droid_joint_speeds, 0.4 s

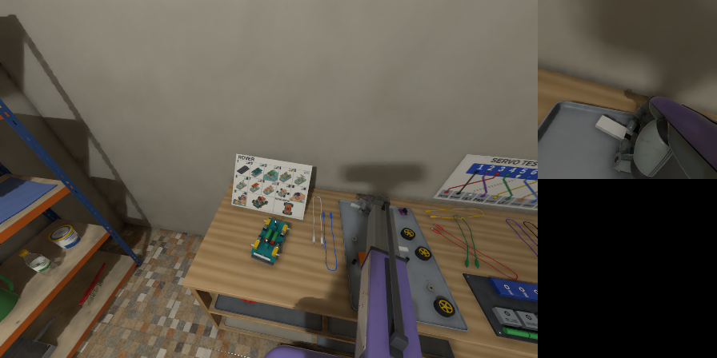R joints 18 75 277 12 -36 4, 877 -210 799, 10 22 -97, 91 -41 0, 3, tips 18 30 103, 18 61 104, 7 34 80, -8 30 72, -17 31 65. Torso joints 691. Base. Camera 45 185 1680, 75 13 -65, 17 -99 0

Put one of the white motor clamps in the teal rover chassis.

[-0.04, 0.04, -0.038, -0.04, -0.03, 0.05, 0.99, 0.000, 0.000, 0.000, 0.000, 0.000, 0.000, 0.000, 0.000, -0.003, 0.000, 0.000, 0.000, 0.000, 0.000, 0.000, 0.000, 0.000, 0.000, 0.000]
